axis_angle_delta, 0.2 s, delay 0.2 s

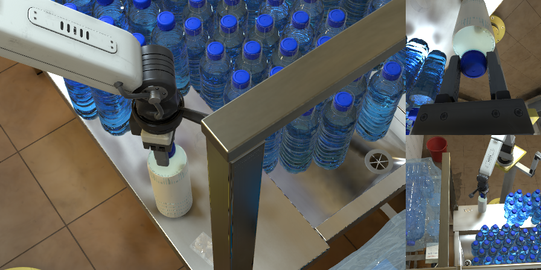R 496 103 202, 0 0 -100, 0 -100 0, 31. Camera 657 -350 1075, -11 48 -87, 99 17 -3

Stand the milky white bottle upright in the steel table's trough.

position: 0.0 0.0 0.6; gripper: 0.0
